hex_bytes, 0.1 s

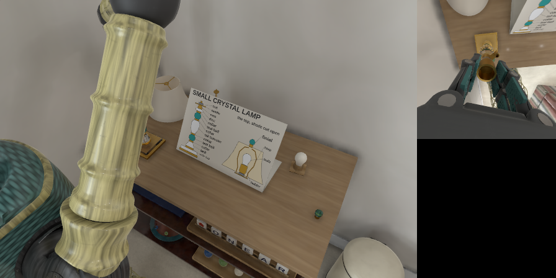R -307 588 906, 0 100 0, 58 0 -81, 33. Base. Camera 943, -2 71 70, 100 3 0

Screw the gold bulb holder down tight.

8008008007FF817833CAD800800800
